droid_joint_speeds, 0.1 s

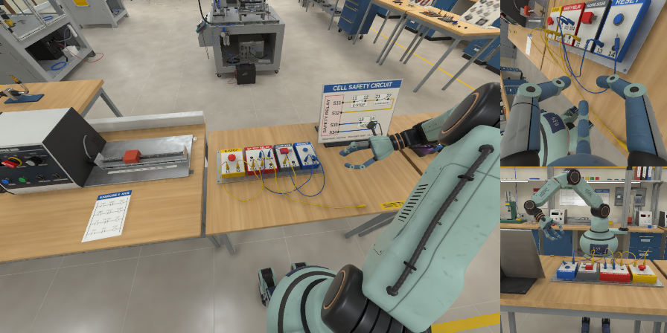R joints 49 42 85 45 86 36, 416 -251 183, 21 73 -65, -17 -62 -76, 46, tips 0 -31 147, 27 15 147, -27 15 147. Torso joints 275. Base. Camera 45 200 716, 58 -8 -81, -14 -99 0

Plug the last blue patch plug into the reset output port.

[-0.06, -0.28, 0.50, 0.45, -0.54, 0.31, 0.65, 0.000, 0.000, 0.000, 0.018, 0.010, 0.000, 0.000, 0.000, 0.000, 0.000, 0.000, 0.000, 0.00]
